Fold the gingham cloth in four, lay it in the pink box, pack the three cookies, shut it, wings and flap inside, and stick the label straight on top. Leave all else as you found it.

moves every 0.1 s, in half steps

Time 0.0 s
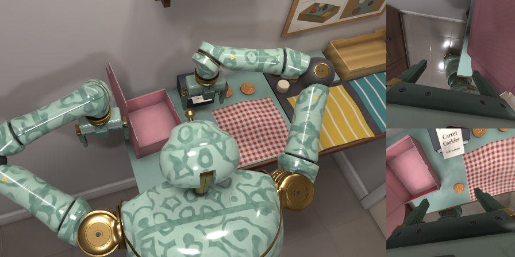C559 R520739415501600499597500525110e591684406 L448740382500600500597500525110e389698341

R501500498500500500484 L501498498500500500481
R491508502500498500500 L490500491
R475520508500492500460 L474500482500500500467
R450542515500486500464 L448506469502510501500
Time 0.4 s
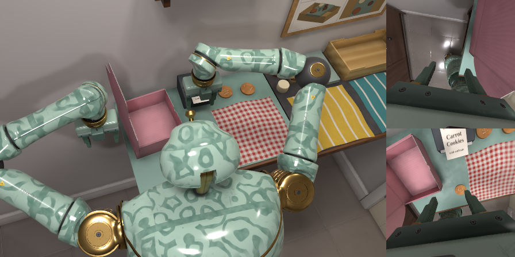C559 R516742417501600499596500529058e589685407 L444740379500600500597500524070e387699338

R429562524502480501474 L421514454506524500486
R427570524502480501500 L407522446510534501500
R441566517501484502500 L403526444512542501495
R464558511501490502500 L420522453510538503500
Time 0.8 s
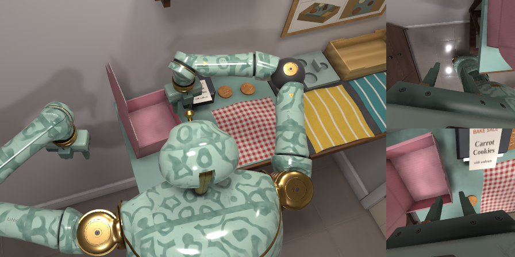C559 R503757421500600499591500541040e575692412 L425745369501600508600499498050e380710315

R486552506 L441516465506528502500
R498536501502498501500 L468510481503516503500
L488504492
R500502500 L499500498499502502500
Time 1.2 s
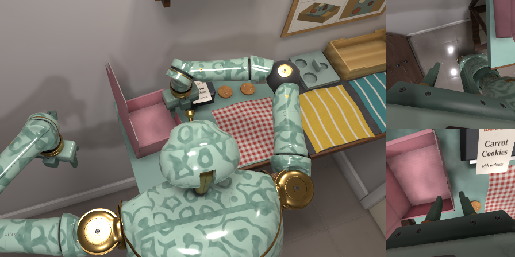C559 R502763421500600500591500542040e573696413 L419747365501599510599500488050e379714303

hold
hold
R500508500
R500520500500500500494
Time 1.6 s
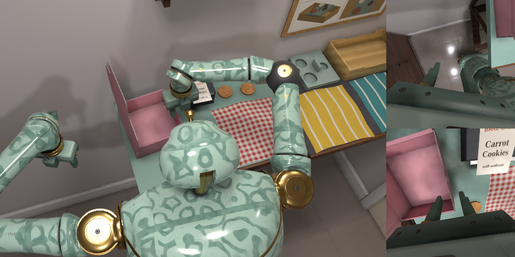C559 R502764422500600500591500542038e573697413 L419747365501600510599500488050e379714303

R502534501
R502544499500500500490
R500542500
R501536498499500502476
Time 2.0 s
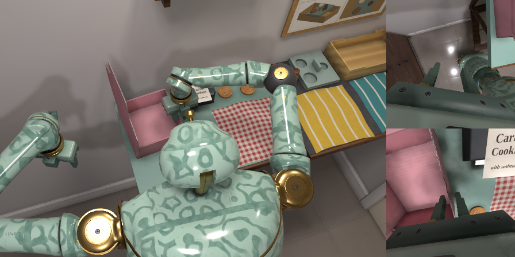C559 R502773422500600500591500542010e572702414 L419747365501600510599500488050e379714303

R500524500
hold
R502514492501504498500
R505512481501510498500
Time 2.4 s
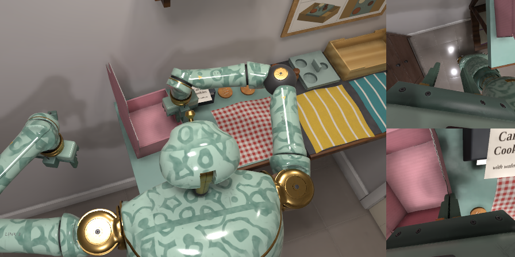C559 R502773421500600500591500541001e572703415 L419747365501600510599500488050e379714303

R511512459500520500500
R515510438498530501500
R515510421496538501500
R511510414496546499500 L500498500
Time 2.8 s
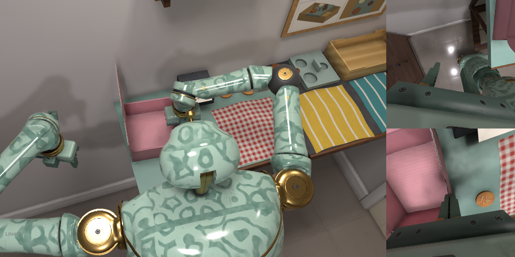C559 R504773409499600502598501519001e575703415 L419747365501600510599500488050e379714303

R508510411496548499500
R503510414496550499500
R497510420496550499500
R493510426496550501500
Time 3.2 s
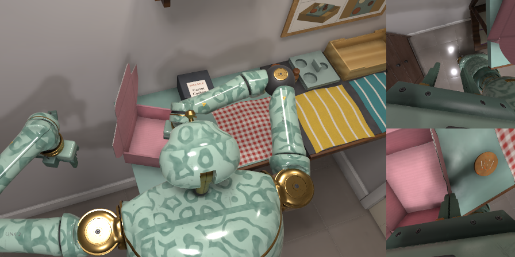C559 R504773392500600502599501483001e572704415 L419747365501600510599500488050e379714303

R487510432496550501500
R481512439496550501500
R477512446496552501500
R474512451495552503500
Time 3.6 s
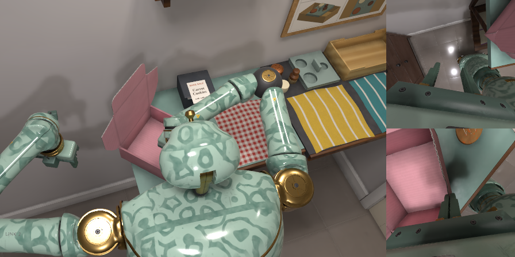C559 R500773381500600502586501449001e563706415 L419747365501600510599500488050e379714303

R470512459495552503500
R465512468495550503500
R461512477495550503500e462538496
R457512482497552503500
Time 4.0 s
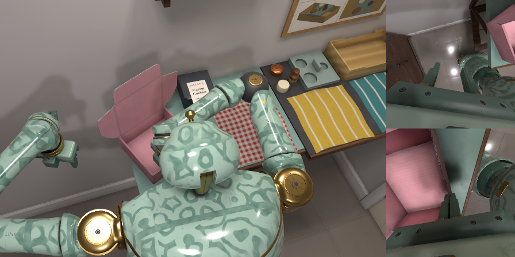C559 R493773375501600501563500422001e554710413 L419747365501600510599500488050e379714303

R459512489497550503500
R462512496499546504500
R468514497499536502500
R477514500499526502522
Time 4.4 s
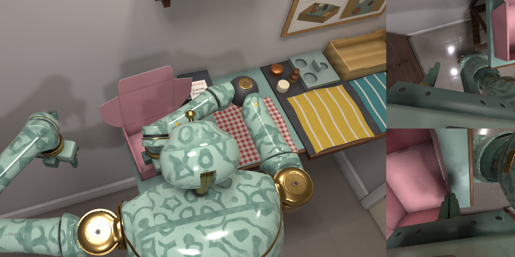C559 R486773374501600501539500408001e547713412 L419747365501600510599501488050e379714303

R485516500499516502500
hold
hold
hold
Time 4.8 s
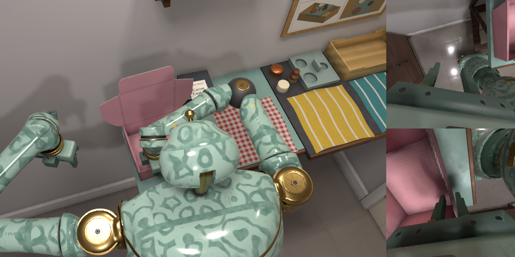C559 R484775374500600500534500406023e546715411 L419747365501600510599500488050e379714303

R500486500
R500468500
R502448501
R501434502500500500509
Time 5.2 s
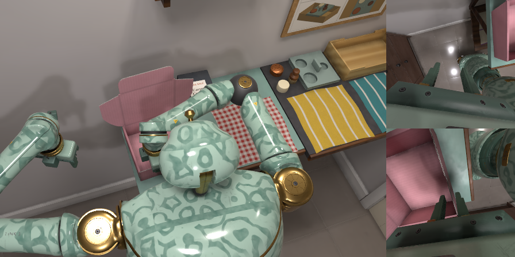C559 R484767374500600500534500406023e546711411 L419747365501600510599500488050e379714303

R497434518
R490442537500500500514
R484444560
R481440578500500500505
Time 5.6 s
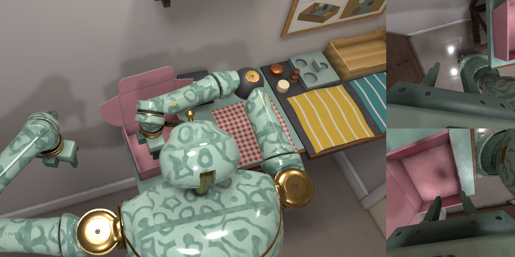C559 R482755384500600500534500406050e549702410 L419747365501600510599500488050e379714303

R484446572
R487460555
R492478531
R497492512
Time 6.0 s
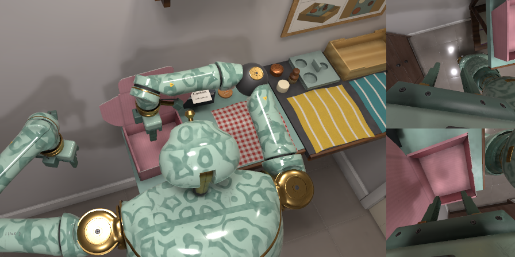C559 R479748394500600500534500406050e550696409 L419747365501600510599500488050e379714303

hold
hold
B500499500
B498494500
B496486500
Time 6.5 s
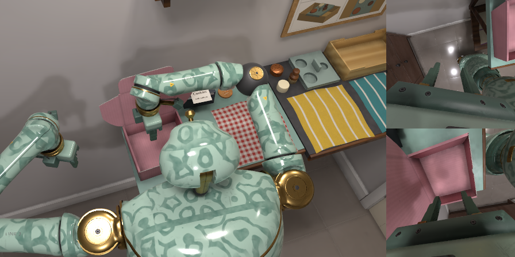C559 R480748394500600500534500406050e551696409 L419747365501600510599500488050e380714303

B493476500
B491466500
R504498499 B489458500
B487451501
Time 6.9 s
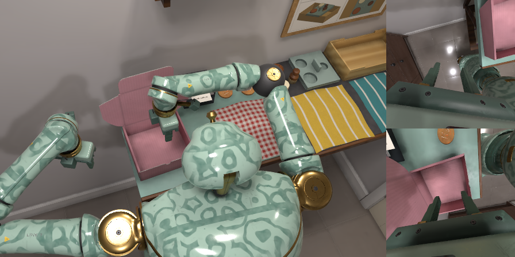C559 R494748394500600500534500406050e565696409 L433747365501600510599500488050e394714303

B485446501
B484442500
B483440500
B483440500
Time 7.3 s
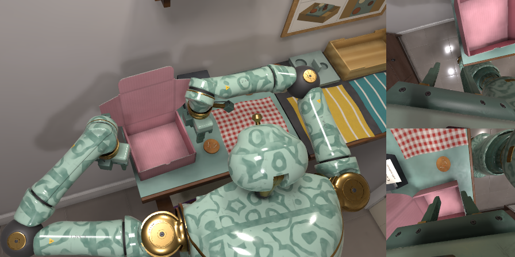C559 R519748393500600500534500406050e589696408 L458747365501600510599500488050e418714302

B484441501
B485445500
B486449500
B488456500
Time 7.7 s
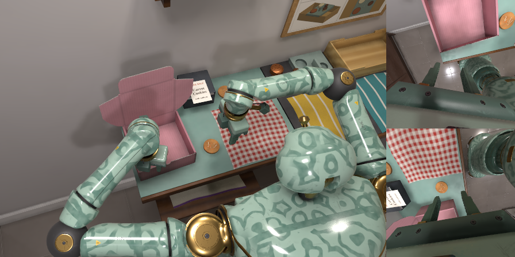C559 R543748393500600500534500406050e614696408 L483747364501600510599501488050e443714302

B490464501
B492473500
B495482500
hold
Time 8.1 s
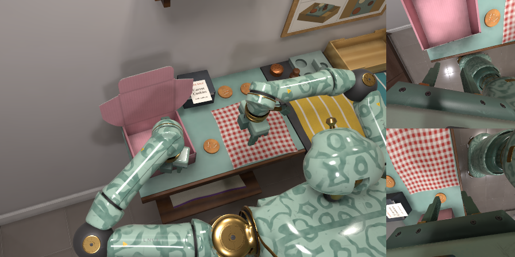C559 R555748393500600500534500406050e626696408 L495747364501600510599501488050e456714301

hold
hold
hold
hold
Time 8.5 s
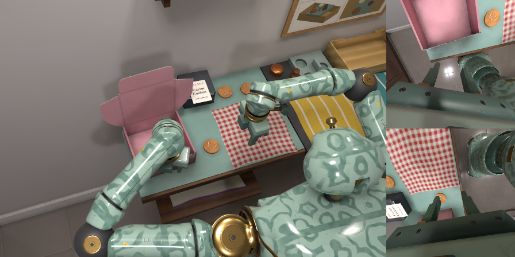C559 R555748393500600500534500406050e627696408 L495747364501600510599500488050e456714301

hold
hold
hold
R501498498
R500500494498500501500
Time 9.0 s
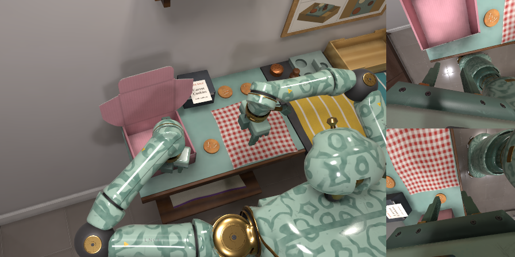C559 R556748393500600500534500406050e627696408 L496747364501600510599500488050e456714301

R497500489493500504500e506500502
R494500484488500507500e506498502
R492500477485500510500e509504505
R488500470480502511500e509504505
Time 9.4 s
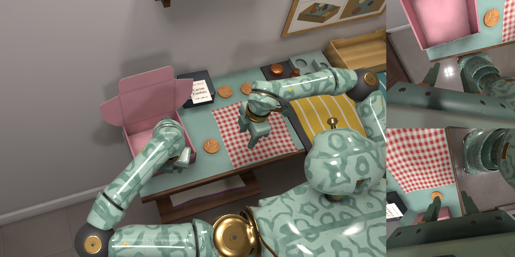C559 R555748389496600493534495406050e628696408 L496747364501600510599500488050e456714301

R485496465477502514500e509504505
R482490460472504517500e517506507
R479486455466508520500e519506507
R475478449461510520500e519508507
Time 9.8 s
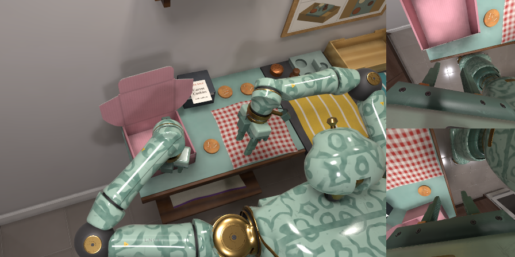C559 R551746381484595473532480408050e631697409 L496747364501600510599500488050e456714301

R472470444456514523500e523508508
R467460445452518524500e525510509
R466448449447524525500e526512509
R462434456444530524500e528514510
